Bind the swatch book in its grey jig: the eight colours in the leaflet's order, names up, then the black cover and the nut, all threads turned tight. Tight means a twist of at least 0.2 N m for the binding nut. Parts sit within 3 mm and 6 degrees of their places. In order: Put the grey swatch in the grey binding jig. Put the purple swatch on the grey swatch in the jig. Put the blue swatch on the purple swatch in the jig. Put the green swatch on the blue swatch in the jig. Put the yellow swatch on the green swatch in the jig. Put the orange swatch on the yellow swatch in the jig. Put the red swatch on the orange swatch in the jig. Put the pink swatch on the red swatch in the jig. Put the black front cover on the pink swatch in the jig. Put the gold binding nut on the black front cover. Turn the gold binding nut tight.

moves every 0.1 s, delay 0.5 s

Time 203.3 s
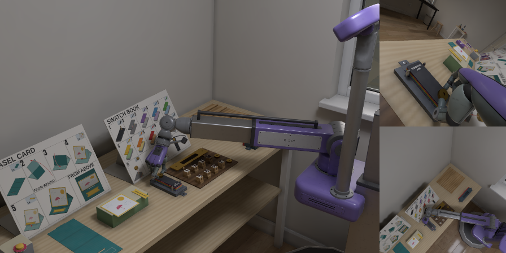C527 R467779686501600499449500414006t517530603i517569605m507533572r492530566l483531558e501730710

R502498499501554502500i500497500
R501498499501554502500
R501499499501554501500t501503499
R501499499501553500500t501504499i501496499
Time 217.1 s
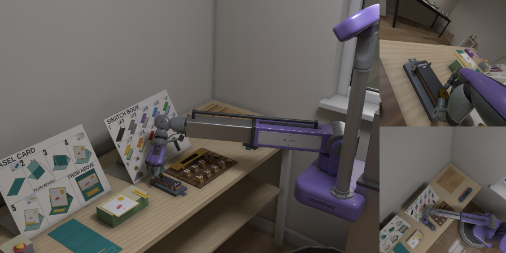C527 R467779686500600500474500403008t517531604i517571605m506536587r492531578l482532570e496730711

R501499500500505500500i500498500m500499496r500499496l501499496
R501499500500515500500m500499496r500499496l501500496
R502499500500529500500i500497500m500499496r500499496l501500497
R502499501500542501500t501503499m500499496r500499496
R502499501500550501500t501504499m500500497r500499496l500500499
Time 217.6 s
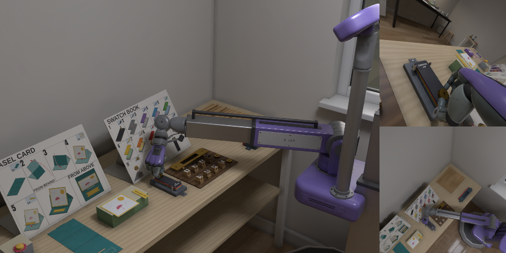C527 R467779686500600500474500403005t517531603i518568604m506534582r492530574l483531565e496730711

R502499501500553501500i500497499m500500497l500500499
R502499500501554501500r500500497
R502499500501554501500
R502499500501553501500
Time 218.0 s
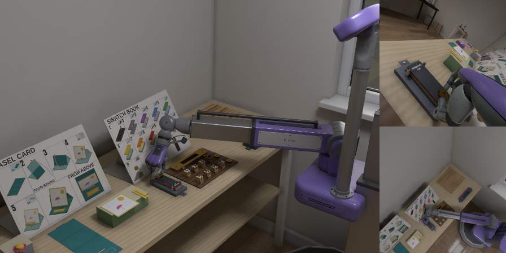C527 R467779686501600500449500414003t517531603i518566604m506532577r492529569l483531560e501730710

R502499500501553501500
R502499499501554501500
R501499499501555501500
R501499500501555500500
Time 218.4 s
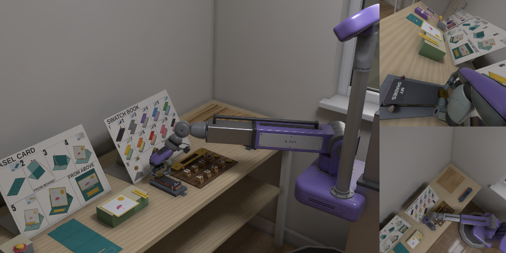C527 R468779686501600500404500471003t517532603i518566604m506532573r492529567l483531559e517730699

R501499500501554500500
R500499500502554500500
R500499499502554499500
R500499500501555499500
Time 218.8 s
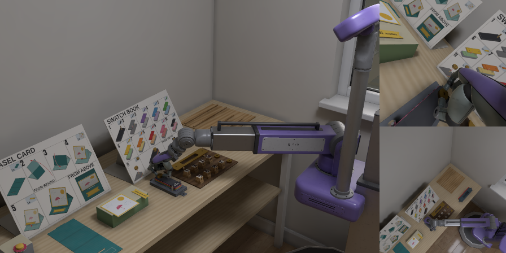C527 R468779686500600499406500535003t517532604i518566604m507532573r492529567l483531559e521730682

R500499500500554499500
R500499500500548499500
R500499500501538499500
R501499500501525499500t501502500i500499500
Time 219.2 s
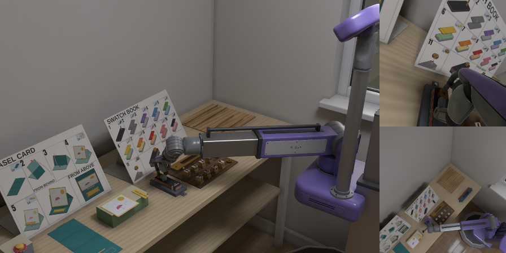C527 R468779685499600500464500593003t517531604i518566604m507532573r492529567l483531559e510730667

R501499501500512499500t500499500i500499500r500500501
Ri500501500r500500501
Rt500499500r500500499
Rt500499500i500502500r500500499
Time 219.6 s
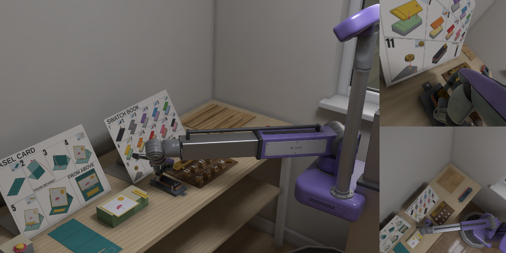C527 R468779685499600500533500594003t517531604i518566604m507532573r492529567l483531559e490730662

Rt500498500
Rt500495501i499505500
Rt500496500i499505500
Ri499505500
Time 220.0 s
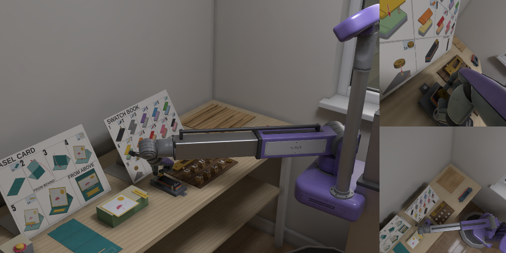C527 R468779685500600501548499588005t517530604i518567604m506532573r492529567l483531559e483730663

Ri500502500m500501503r500500502l500500502
Rt500499500i500499501m500502508r499501506l500499505
R501498500m500503509r499501506l499501508
Rm500503508r499502506
Rm500501503r500502504l500501504
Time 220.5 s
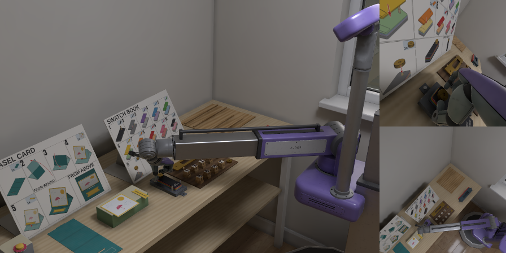C527 R468779685500600501548499588012t517525604i517572604m506532573r492529567l483531559e483730663

Rm500501503r500501503l500501504
R501499500500498500500
R501498501500490500500m500501503r500500501
R501497501500479500500l500501502
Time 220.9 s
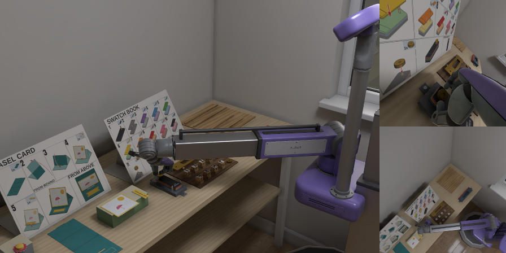C527 R468779685500600501548499588014t517524604i517572605m507535581r491530573l482531565e483730663

R502496501500464500500
R502497501500453500500
R502498501500448501500
R501498501500447501500
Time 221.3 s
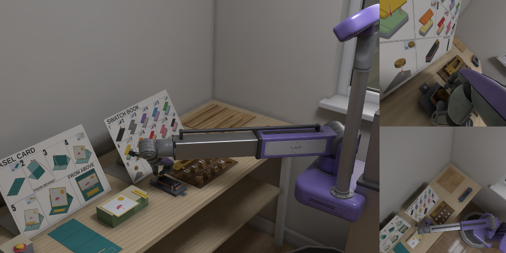C527 R468779685500600501547499588014t517524604i517572605m507536585r491531577l482532569e483730663

R501498501500446501500
R501498501500447501500
R501499501499446501500
R501499501499446501500
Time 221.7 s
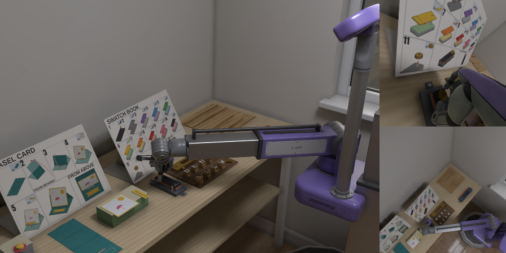C527 R468779686501600501494500600015t517524604i517571605m507536586r491531578l482532570e496729662

R500498502499446501500
R500498502499446501500
R500499501498447501500
R500499501498447501500
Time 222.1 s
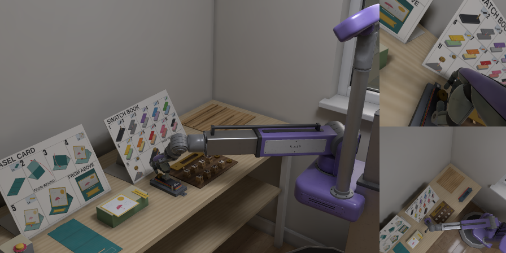C527 R468779686501600501428500569015t517524604i517571605m507536586r491531578l482532570e514729671

R499499501498446501500
R499498501498446501500
R499499500498446500500
R500500500499448500500
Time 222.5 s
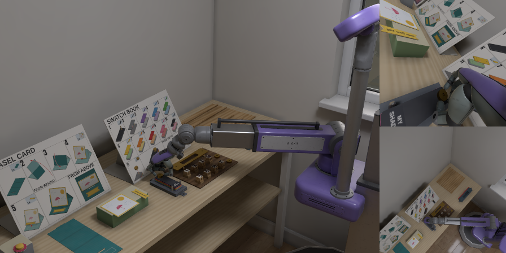C527 R468779686501600501400501501015t517524604i517571605m507536586r491531578l482532570e521729687

R500500500499457499500
R500500500499468499500
R500499500499482499500
R501499500499493499500
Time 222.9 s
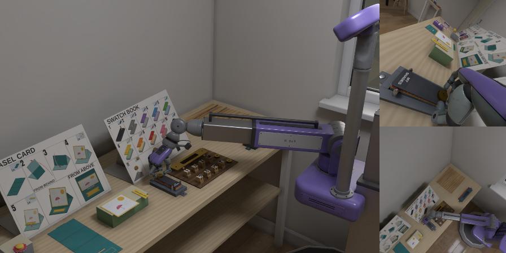C527 R468779686499600501426500433015t517524604i517571605m507536586r491531578l482532570e513730703

hold
hold
hold
Rt500502500i500498500
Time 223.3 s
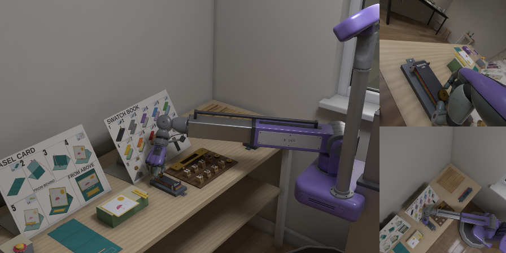C527 R467779686499600500472500404015t517524604i517571605m507536586r491531578l482532570e498730710

Rt501505500i501495500
Ri500499500
hold
Rt500502500i500500499
hold
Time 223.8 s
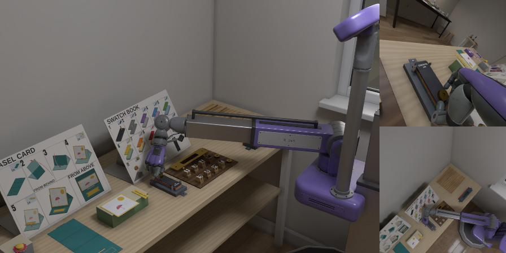C527 R467779686500600499475499403015t517524604i517572605m507536586r491531578l482532570e496730711

Rt500502500
Rt500499499i500497499l501500500
Rt500501498i501494498m500498496r500499496l501499497
Rt500501499l502499496
Rt500502499m500498496r500499496l502499496
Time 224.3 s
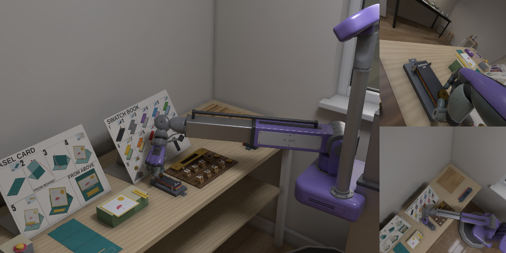C527 R467779686500600499475499403010t518529604i517571606m507536586r491531578l482532570e496730711

Rm500498496r500499496l502499496
Rm500498496r500499496l501499496
Rm500499496r500499496l501500497
Rm500499496r500499496l501500497
Rm500499496r500499496
Rm500500497r500500496l500500498
